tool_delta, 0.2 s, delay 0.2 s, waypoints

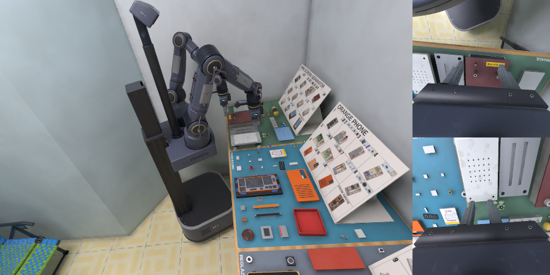R 154 649 957, 0 100 0, 4 0 100, 26. L 5 644 1170, 0 100 0, 4 0 100, 72. Base. Camera 766, -11 57 81, 98 19 0

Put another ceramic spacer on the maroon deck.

R502493500500500501500 L500501500500500500500 B500501500
